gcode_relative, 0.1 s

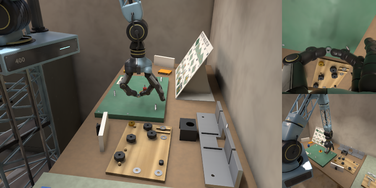R 478 253 87, 1 0 -100, 84 55 1, 10, tips 0 -19 158, 30 103 173, 0 14 160, -30 101 173. Base. Camera 943 -490 518, -47 77 -44, 86 52 -1

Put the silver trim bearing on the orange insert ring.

G91 G1 X-7.3 Y21.8 Z0.1 A-0.1 B-0.1 C2.7 S0.0
